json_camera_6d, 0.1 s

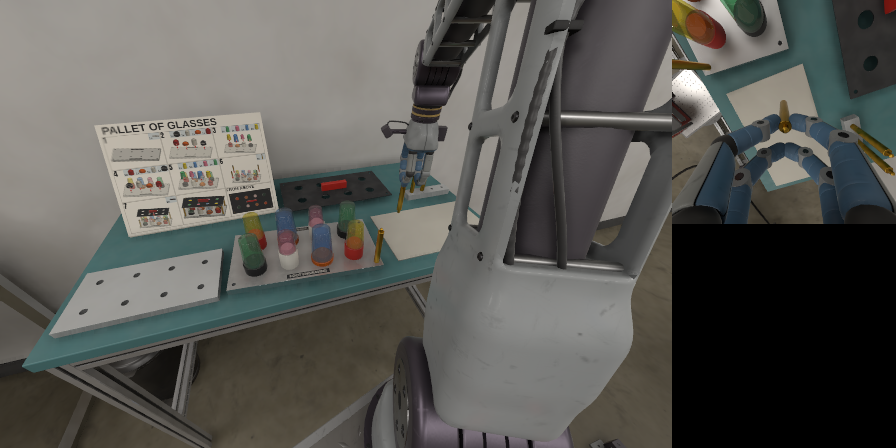R 193 -113 627, 1 77 64, 5 -64 77, 6, tips 18 -10 146, 18 13 146, -18 5 145, -18 -4 145. Base. Camera 467, 0 -77 -64
{"arm": {"position": [0.193, -0.113, 0.627], "rotation": [-0.999, -0.028, 0.045, 0.053, -0.638, 0.768], "gripper": 0.006, "thumb": [0.018, -0.010, 0.146], "index": [0.018, 0.013, 0.146], "middle": [-0.018, 0.005, 0.145], "ring": [-0.018, -0.004, 0.145]}, "base": [0.000, 0.000, 0.000]}

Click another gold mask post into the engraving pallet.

{"arm": {"position": [0.140, -0.107, 0.626], "rotation": [-0.999, -0.033, 0.041, 0.053, -0.636, 0.770], "gripper": 0.000, "thumb": [0.018, 0.022, 0.125], "index": [0.018, -0.031, 0.114], "middle": [-0.018, -0.035, 0.113], "ring": [-0.018, 0.036, 0.112]}, "base": [0.000, 0.000, 0.000]}
